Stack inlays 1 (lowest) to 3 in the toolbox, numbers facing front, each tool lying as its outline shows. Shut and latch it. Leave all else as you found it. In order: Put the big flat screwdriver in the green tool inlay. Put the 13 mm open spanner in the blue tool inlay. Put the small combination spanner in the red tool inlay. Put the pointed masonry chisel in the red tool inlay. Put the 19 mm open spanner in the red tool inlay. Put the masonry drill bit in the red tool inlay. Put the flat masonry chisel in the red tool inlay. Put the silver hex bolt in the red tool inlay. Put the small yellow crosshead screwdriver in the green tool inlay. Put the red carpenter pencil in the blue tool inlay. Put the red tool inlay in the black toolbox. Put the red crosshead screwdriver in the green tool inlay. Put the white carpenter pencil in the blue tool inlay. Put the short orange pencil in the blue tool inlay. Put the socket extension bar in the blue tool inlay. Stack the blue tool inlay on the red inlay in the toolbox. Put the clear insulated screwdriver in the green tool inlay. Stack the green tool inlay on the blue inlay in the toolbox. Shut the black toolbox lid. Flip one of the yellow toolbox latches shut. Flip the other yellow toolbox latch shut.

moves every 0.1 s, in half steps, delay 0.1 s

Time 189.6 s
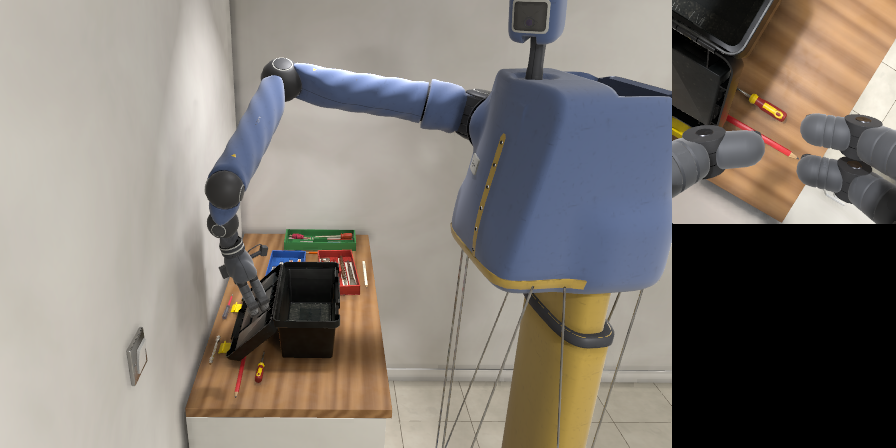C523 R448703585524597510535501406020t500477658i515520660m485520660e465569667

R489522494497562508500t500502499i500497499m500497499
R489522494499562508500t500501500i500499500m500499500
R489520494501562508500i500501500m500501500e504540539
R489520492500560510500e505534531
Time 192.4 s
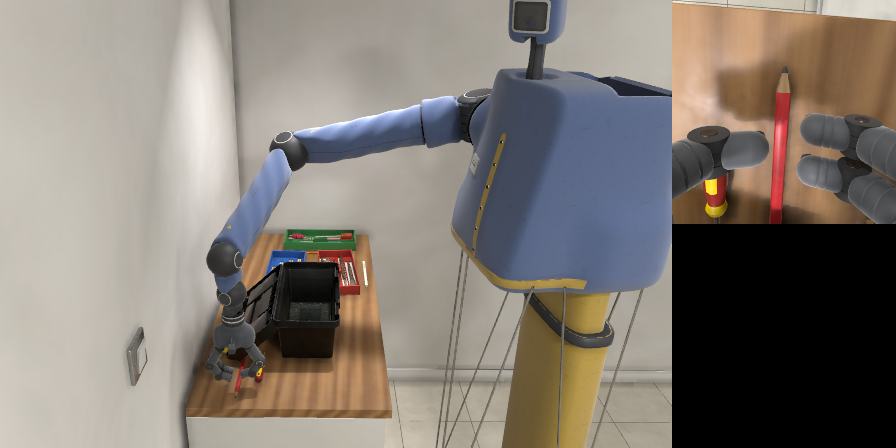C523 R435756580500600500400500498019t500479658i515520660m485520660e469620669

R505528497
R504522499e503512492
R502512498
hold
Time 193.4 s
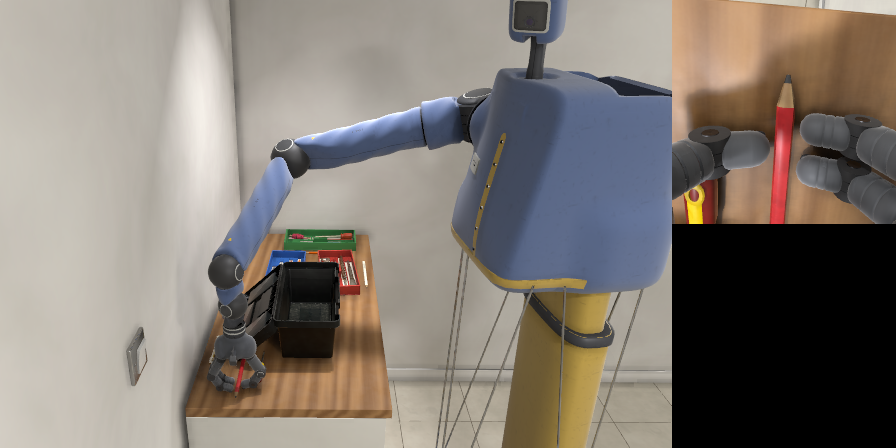C523 R435763580500600500400500498017t500480659i515519660m485519660e469624667

Rm500495500
Rt500504500i500495500m500495500
Rt500503500i500495500m500495500
Rt500503500i500495500m500495500
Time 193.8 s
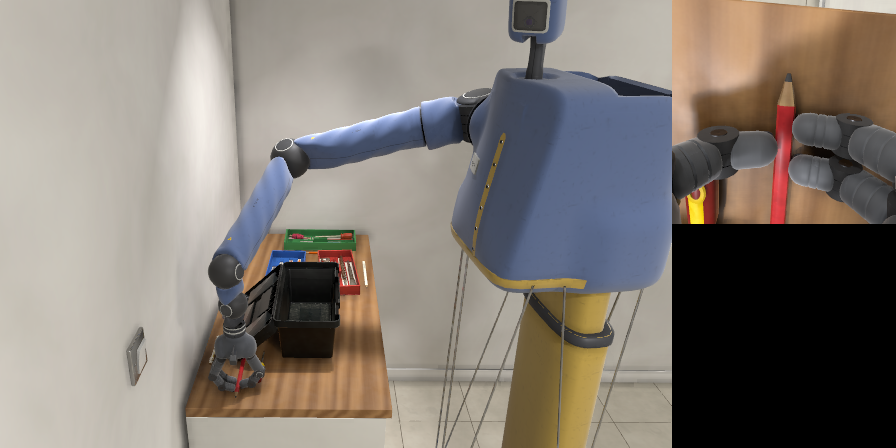C523 R435763580500600500400500498006t500485659i515513660m485513660e469624668

Rt500499499i500499499m500499499
Rt500501498i500499498m500499498
R501498496t500502497m500499498
R501498480t500503498i500498499m500498499
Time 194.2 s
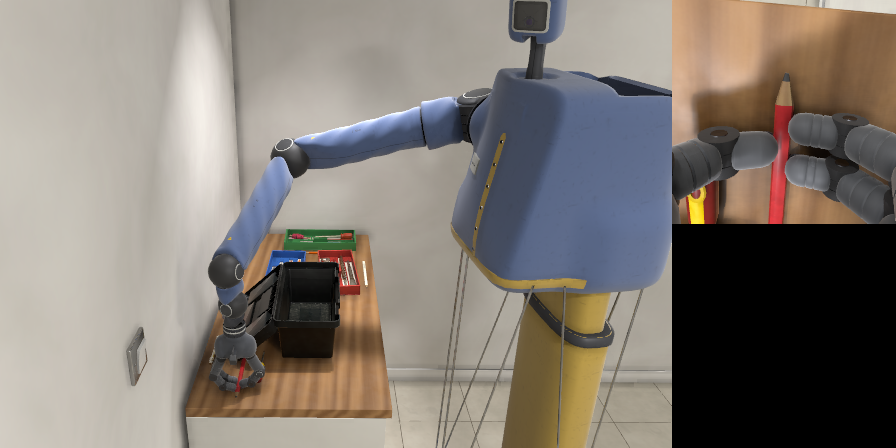C523 R435763580500600500400500498005t500485658i515512659m485512659e469624667

R502496462t500503499
R504496450m500497499
R505496446t500504498i500497499
R503496448t500505498e499504449
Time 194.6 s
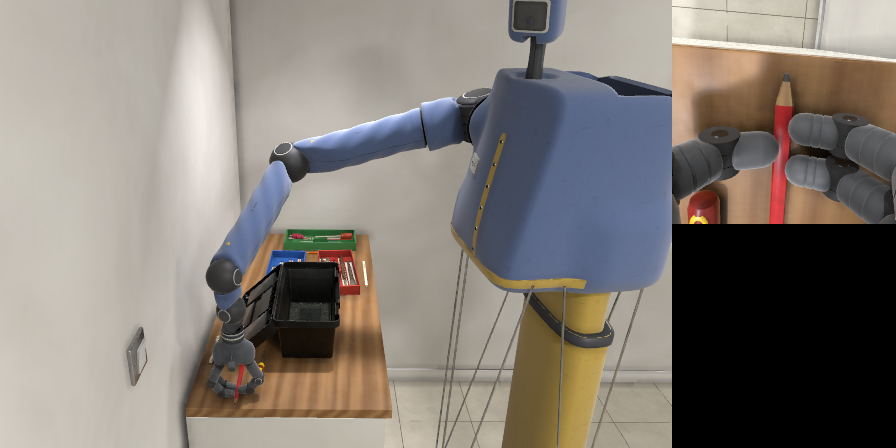C523 R435763570500600500400500498004t500485658i515512660m485512660e469626659

R503496448m500497499e499502447
R503496446i500496499m500496499e501506447
R503496448e502508452
R502496452e502506452
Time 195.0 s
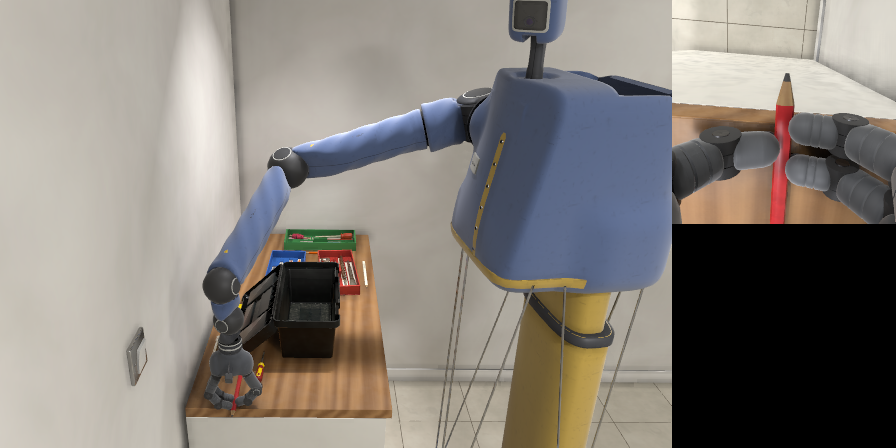C523 R436763558500600500400500498004t500485659i515512660m485512660e469626648

R503494458
R503488472
R502480488
R503464496
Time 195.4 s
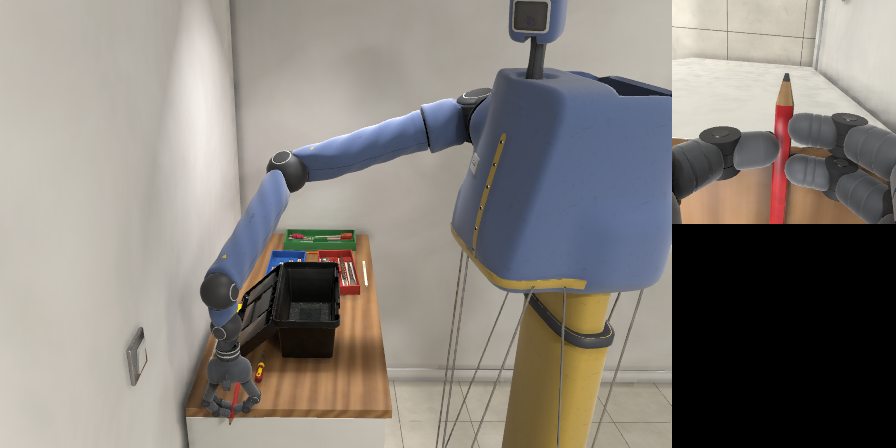C523 R436761552500600500400500498004t500485659i515512660m485512660e469625643

R502454500
R502454500
R504460499
R502474498
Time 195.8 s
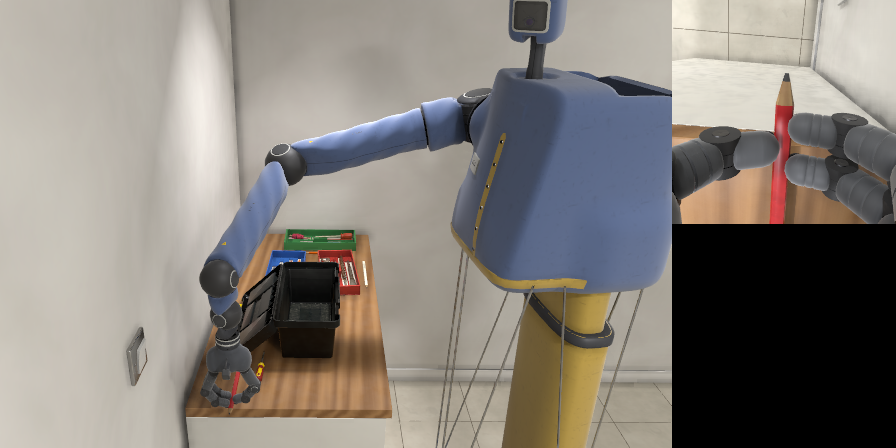C523 R436751552500600500400500498004t500485659i515512660m485512660e468621646

hold
hold
hold
R502498498
R497488491e498492486
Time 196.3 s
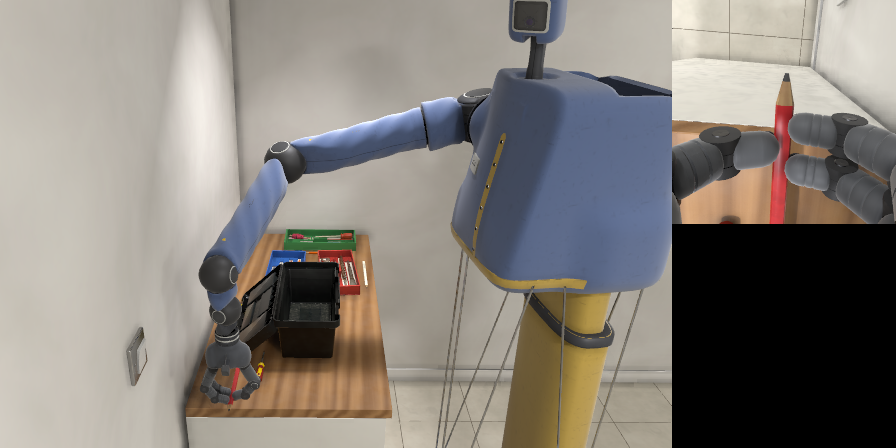C523 R436751552500600500400500498004t500485659i515512660m485512660e467620646

R487472480e496482473
R493446479e495472483
R518420487e491460505
R537402494e490452523
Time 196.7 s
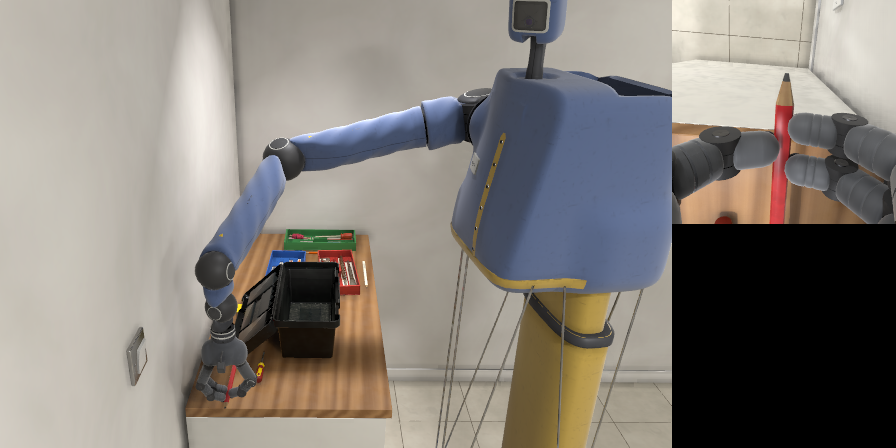C523 R434742549500600500400500498004t500485659i515512660m485512660e466613645

R546400502500498500500e490450523
R548404514500492498500
R551414535502484498500
R549434559502476498500e497436564
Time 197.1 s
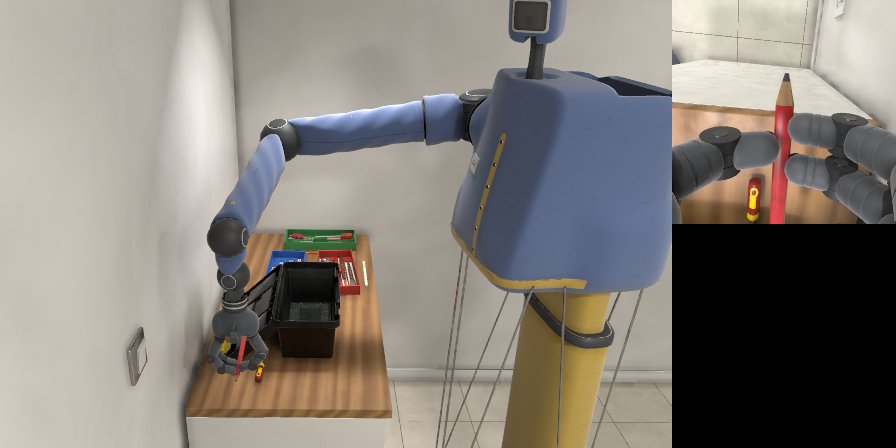C523 R444721552499600499400499494004t500485659i515512660m485512660e464601654

R543458582502466498500e500428573
R538478598501460496500e506448586
R535492605501458496500e514472600
R533496605500456498500e517486600
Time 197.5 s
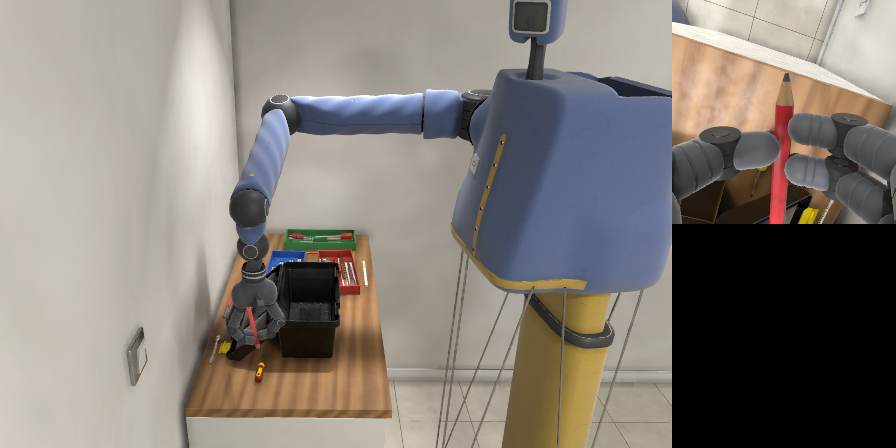C523 R453713570499600499405499468004t500485659i515512660m485512660e465589674

R533500605502456498500e518488594
R531498605502456498500e524486595
R531500603502456498500e528486598
R533498603502458498500e534488599
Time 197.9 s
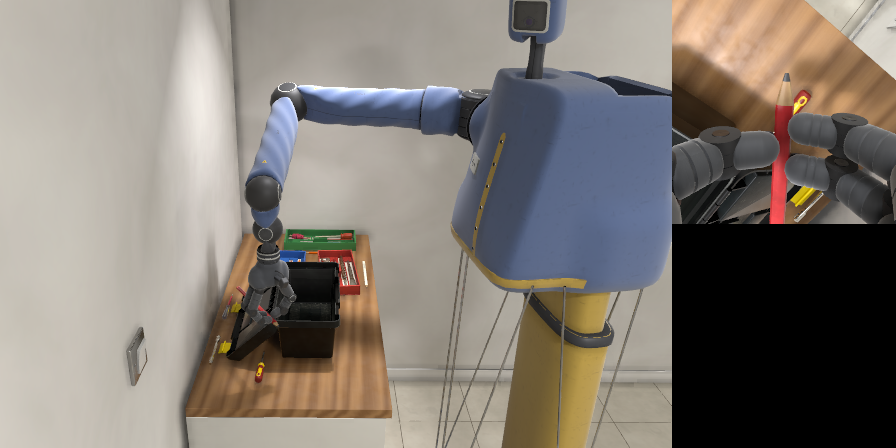C523 R460713594500600499422499437004t500485659i515512660m485512660e471585696

R531498603502458498500e537486593
R531498603502456500500e543488594
R529496602500456500500e549486595
R531500605500458498500e558510601
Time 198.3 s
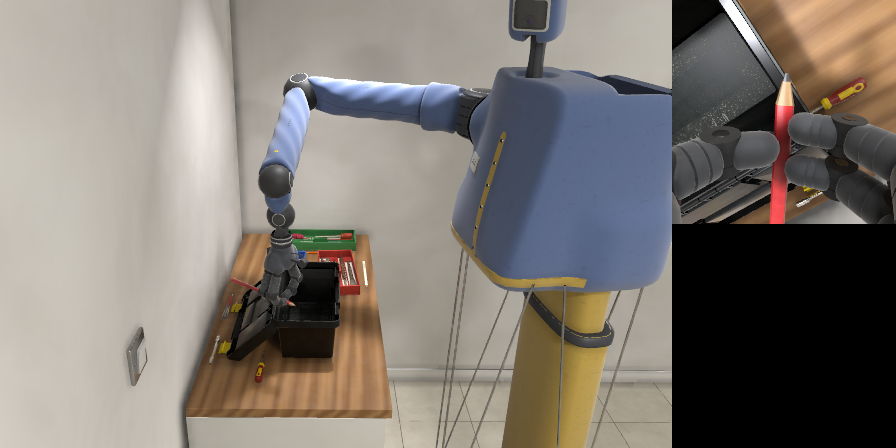C523 R466714618500600500447499415004t500485659i515512660m485512660e481582717

R525496606502458500500
R525500606502456500500
R517494604502456500500
R515498604502456498500e572494587
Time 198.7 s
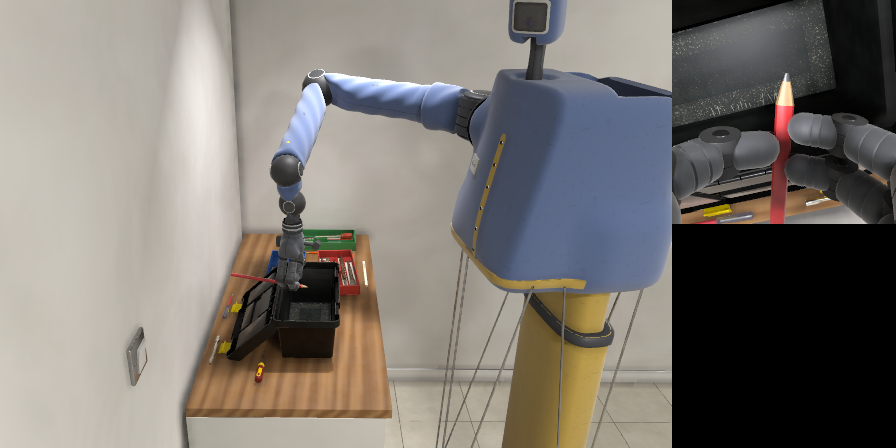C523 R471713642500600499479499402004t500485659i515512660m485512660e496583740

R513498606502454498500e575492582
R506498607502454500500e578496576
R502498606502454500500e579498572
R498496605502454498500e580498568
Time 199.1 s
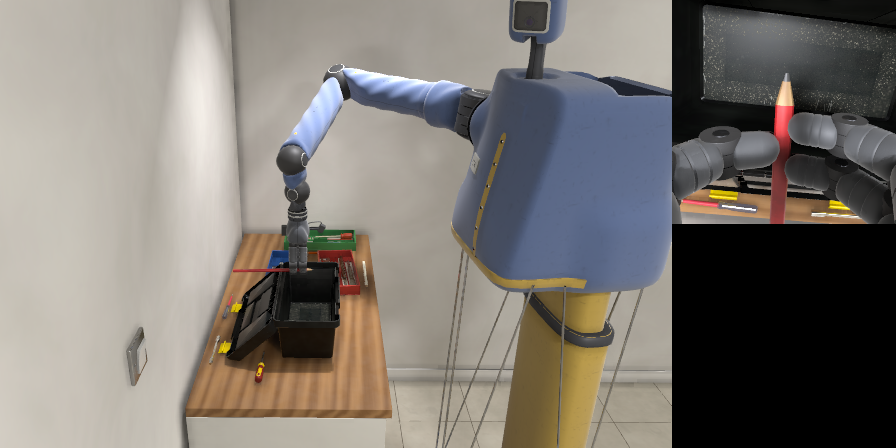C523 R473713666500600500514500401004t500485659i515512660m485512660e513581757

R494498607502454498500e573498557
R490498606502454500500e573504551
R486494605504456501500
R486500605504456499500
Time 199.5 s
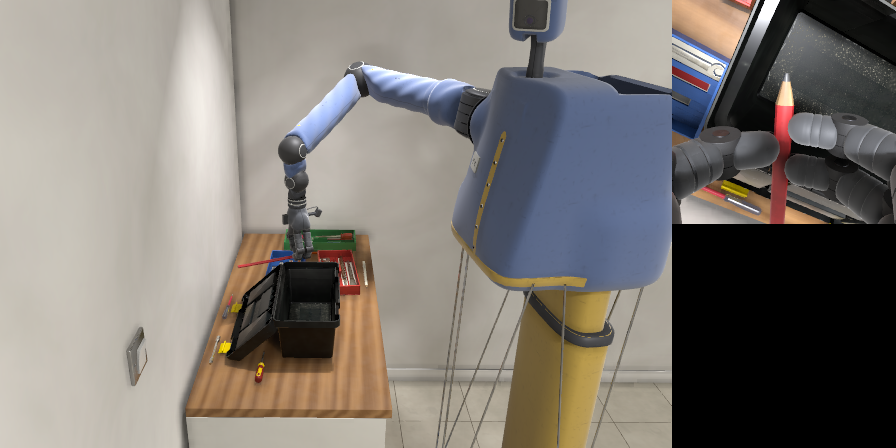C523 R471713690501600500548499412004t500485659i515512660m485512660e530581769

R482496605502454500500
R482496606502454500500e557504532
R484496607504454501500e550500527
R482496605504454501500e543502521
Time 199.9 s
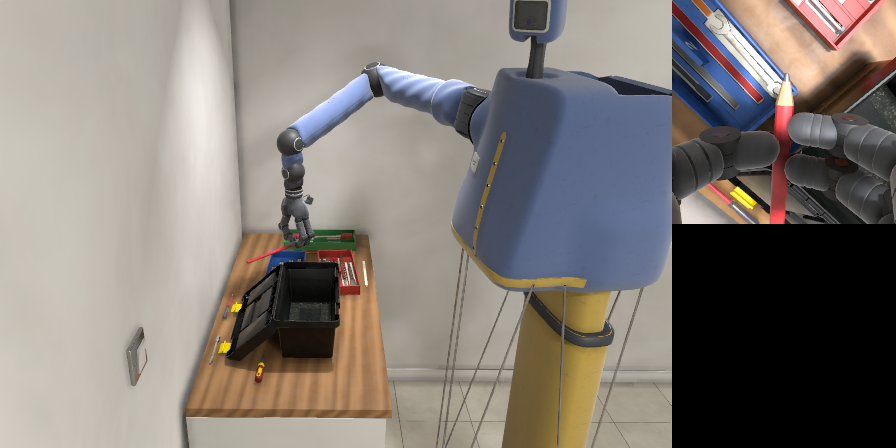C523 R467713715502600501575499434004t500485659i515512660m485512660e542582776

R482496605504454501500e539506519
R482496605504454501500e536512516
R482496605504454501500
R485508603504456501500
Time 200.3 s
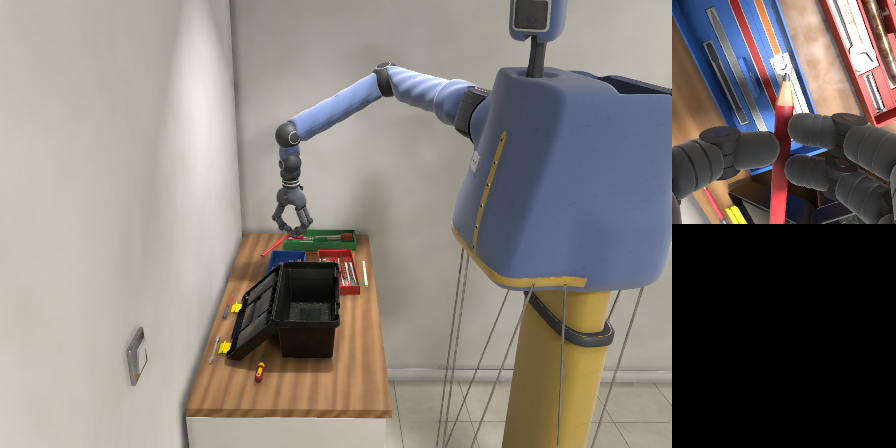C523 R463713739502600502594499465004t500485659i515512660m485512660e551584780

R486524597504458503500
R489550579504464503500
R491578553504476501500
R496594526502486500500e456514482
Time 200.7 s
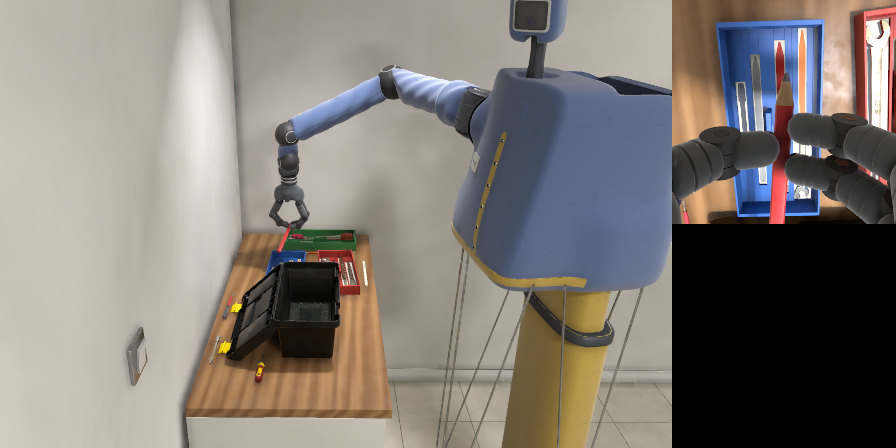C523 R459722759501600504600500494004t500485659i515512660m485512660e551587780

R499598506e457516479
R502582498
R505562495e476530488
R505536495e489526492
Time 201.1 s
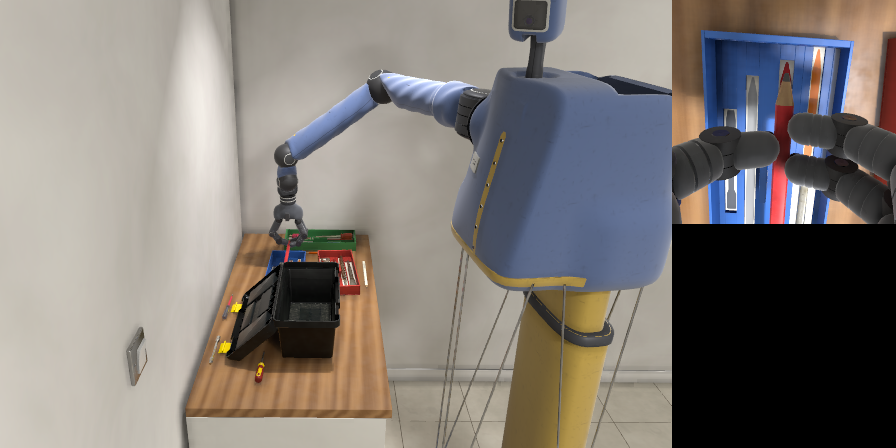C523 R459741761501600504600499498004t500485659i515512660m485512660e544589777

hold
hold
hold
hold
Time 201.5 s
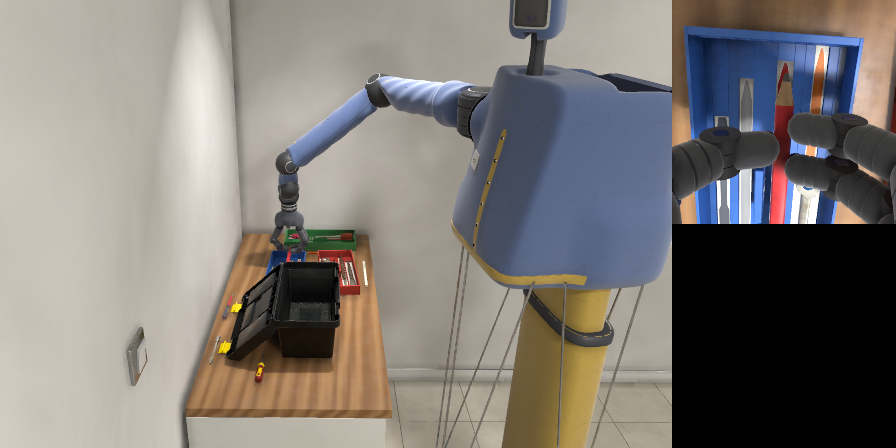C523 R459746761501600504600499498004t500485659i515512660m485512660e543592776

hold
R502510498502500502500
R504520499
R504522499e493522495
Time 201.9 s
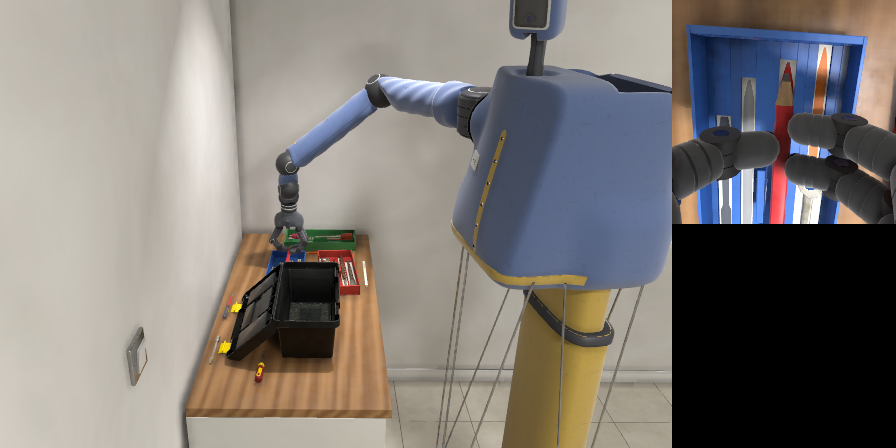C523 R459748761500600505600500498004t500485659i515512660m485512660e542593776

R504522499e495524495
R504522499
R502520498
R502516498
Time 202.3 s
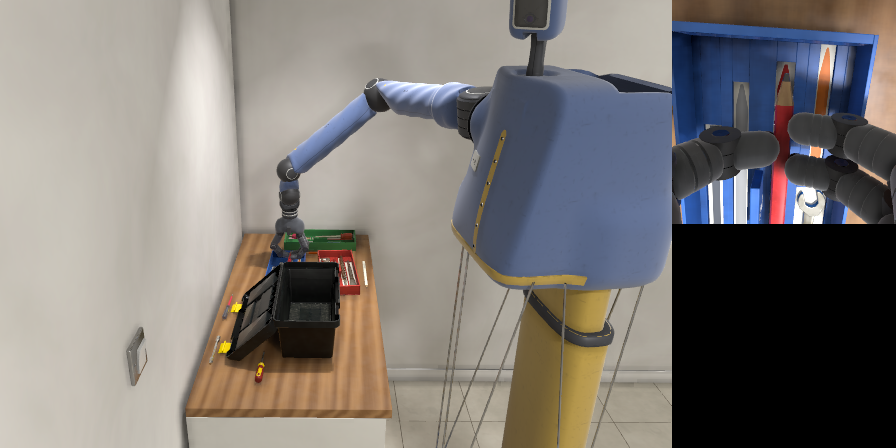C523 R459753761500600505600500498004t500485659i515512660m485512660e541597775

R504514499
R502506498
hold
R502496498
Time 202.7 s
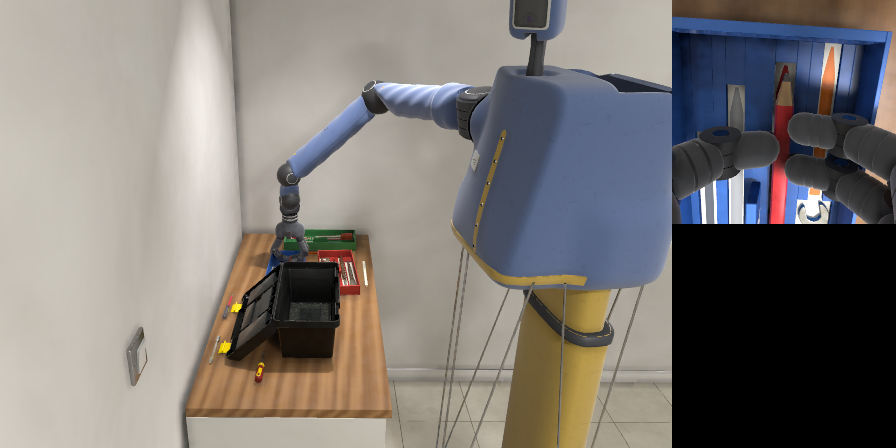C523 R459757761500600505600501498004t500485659i515512660m485512660e540598775

hold
Rt500503498i500497498m500497498
Ri500498498m500498498
Rt500502499i500499499m500498499
Rt500501500m500499500
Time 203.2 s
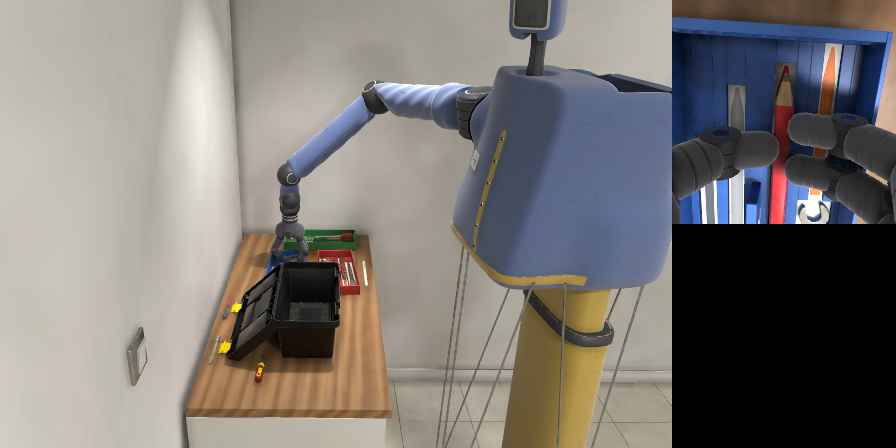C523 R459757761499600505600501498004t500485659i515512660m485512660e540598775

Rt500499500i500501500m500501500
Rt500498500i500502500m500502500
Rt500496500i500504500m500504500
Rt500496500i500506500m500506500
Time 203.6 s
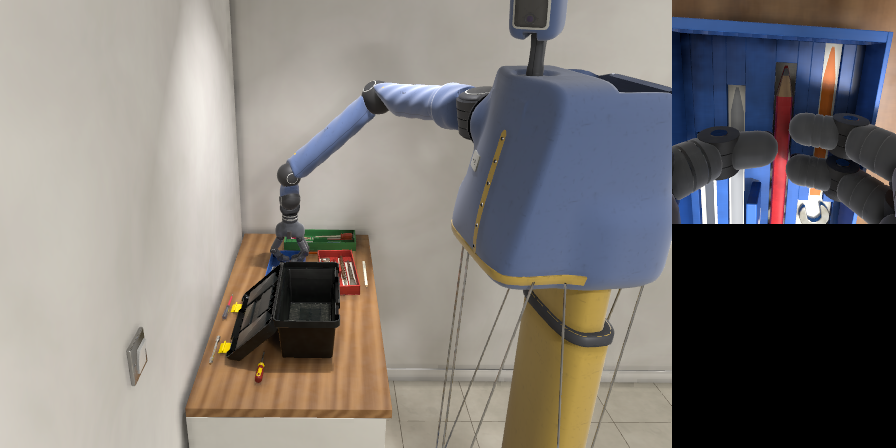C523 R459757761499600505600501498007t500484659i515513660m485513660e540598775

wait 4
Rm500502500
hold
hold
hold
R502478498
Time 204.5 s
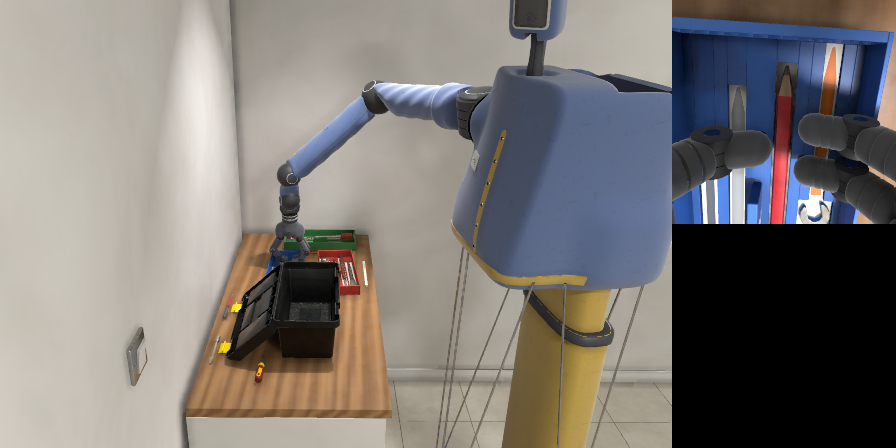C523 R459757761500600505600501498015t500480659i515518660m485518660e540598775

R503456496502500500500t500496500i500504500m500506501
R503434492506500501500t500488500i500512500m500513500
R504422487510500500500m500511500
R503418484512500498500
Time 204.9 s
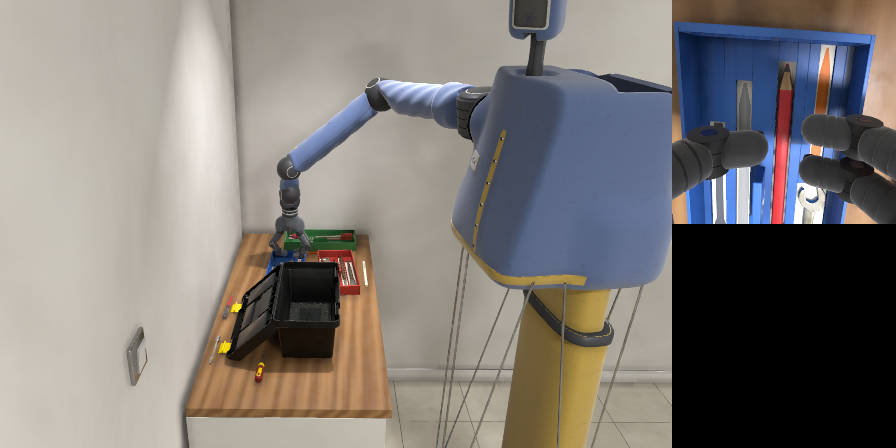C523 R459746760499600508600502498030t500473659i515525660m485526660e545594777

R503420484515500496500
R502436486512500498500e490484496
R502456490509500497500
R503476494
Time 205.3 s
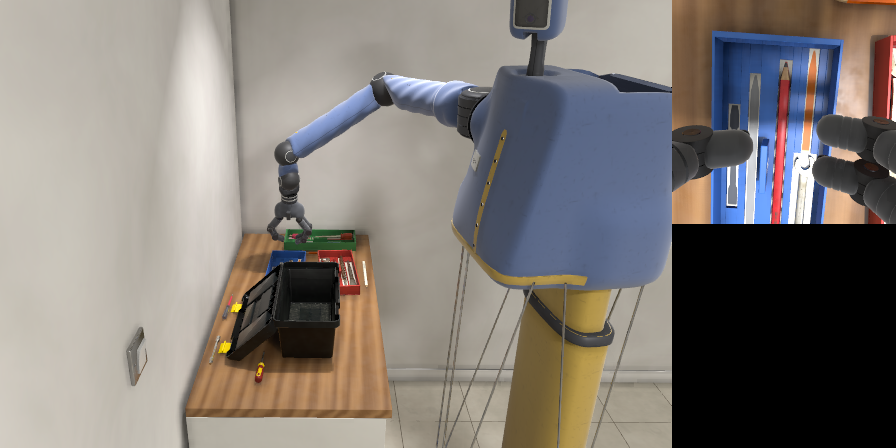C523 R460731758499599517600501498040t500468659i515530660m485531660e547590778

hold
hold
hold
Rt500498503i500503503m500502503
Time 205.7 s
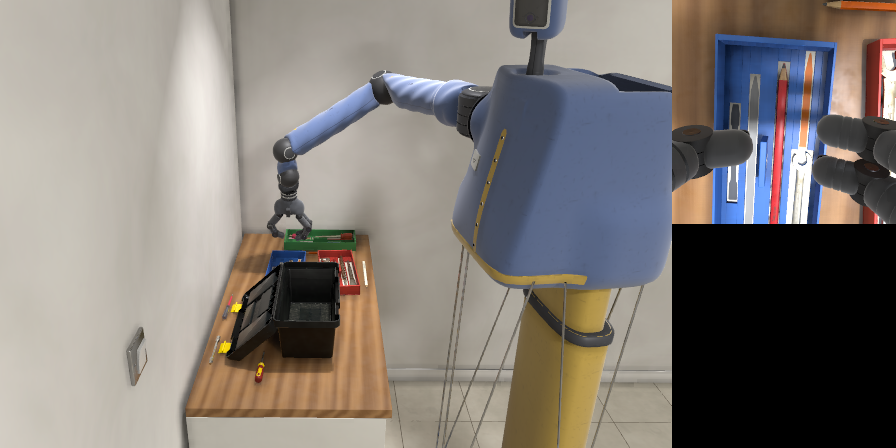C523 R460730758500598518600500498040t500468659i515530660m485531660e546590778

Rt500489511i500515512m500515512
Rt500464519i500537519m500536519
Rt500452515i500545515m500545515
Rt500459506i500538506m500538506
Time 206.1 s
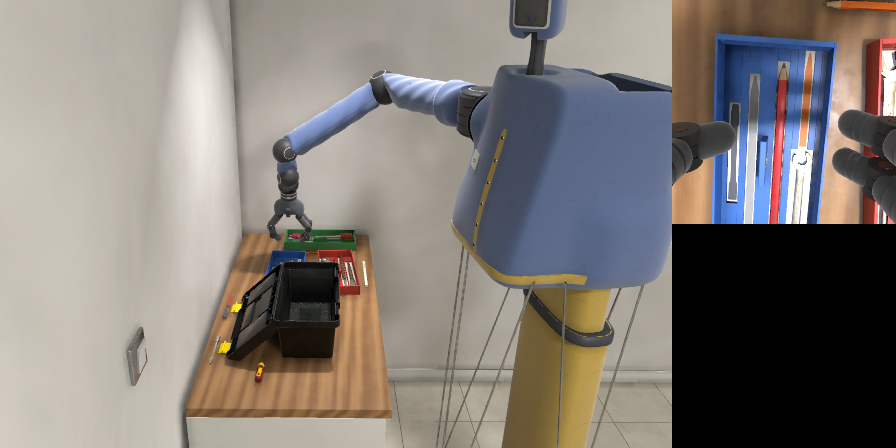C523 R460730757500598518600500498108t500435678i515565679m485565679e546590778

Rt500478500
Rt500487498i500513498m500513498
hold
hold
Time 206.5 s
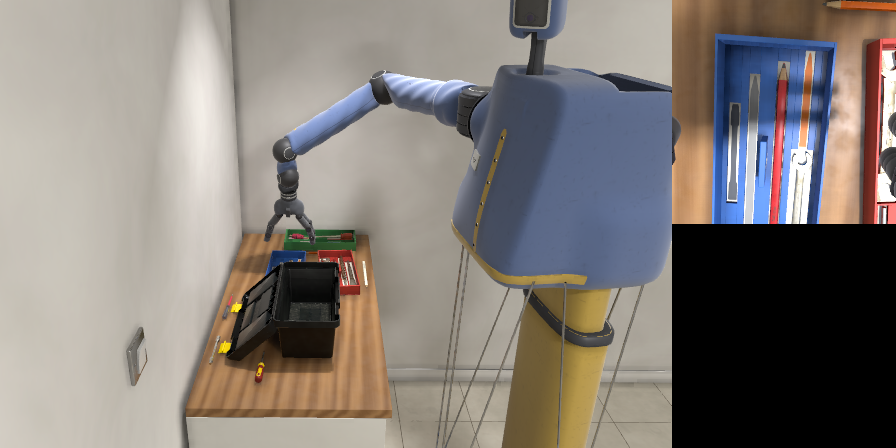C523 R460730758500598518600500498152t500409677i515590678m485590678e546590778

R523496494498500502500t500509500i500491500m500490500
R547496488496498501500t500512500i500488500m500488500
R574496482492496501500t500511500i500489500m500489500
R591496477490494500500t500508499i500489499m500489499
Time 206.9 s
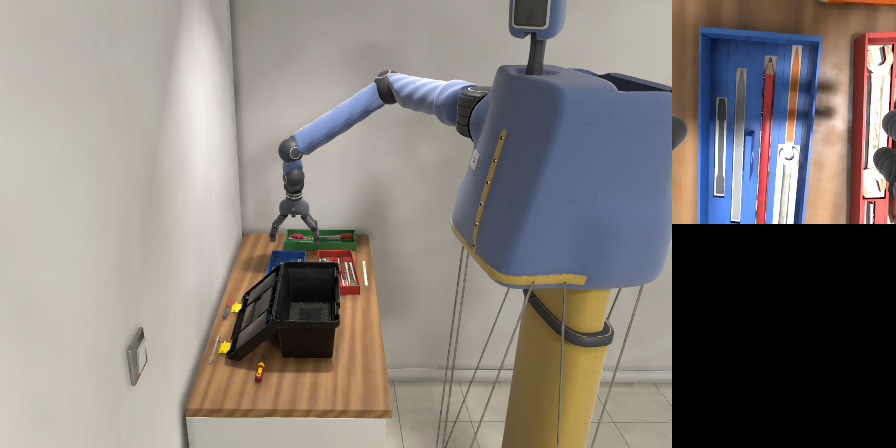C523 R466729756500599515600500500139t500418677i515580678m485579678e551590780

R599496476490494500500t500507500i500489500m500489500
R602498475488494498500t500506500i500489500m500489500
R602500475488494498500t500506500i500488500m500488500
R600504474488494498500t500507499i500488500m500488500
